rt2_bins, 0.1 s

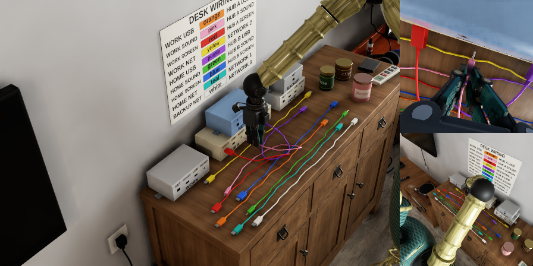R 691 75 53, 1 0 -100, 1 -100 0, 10. Camera -135 1241 1211, 54 -57 -62, -76 -65 -6

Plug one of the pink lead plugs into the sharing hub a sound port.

0 130 128 127 128 128 127 255
